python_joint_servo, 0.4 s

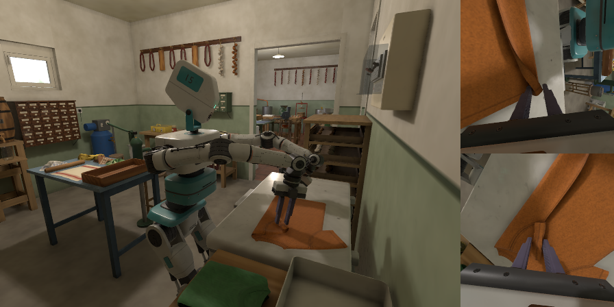R joints 105 -3 -125 46 -53 87 -85, 550 -57 884, -14 -10 -98, 81 56 -18, 30. L joints 96 19 -118 44 -51 113 -65, 463 231 886, -64 -3 -77, -77 -4 64, 30. Torso joints 302. Base. Camera 769 -909 1388, -46 85 -24, 88 48 -1
right.servo_j([1.831, -0.050, -2.177, 0.807, -0.925, 1.517, -1.477])
right.gripper.move(0.030)
left.servo_j([1.675, 0.333, -2.065, 0.775, -0.884, 1.968, -1.135])
left.gripper.move(0.030)
torso.move(0.302)
base.move(0.000, 0.000, 0.000)

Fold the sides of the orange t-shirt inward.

right.servo_j([1.853, -0.008, -2.174, 0.855, -0.928, 1.437, -1.372])
left.servo_j([1.658, 0.280, -2.063, 0.650, -0.904, 1.993, -1.194])
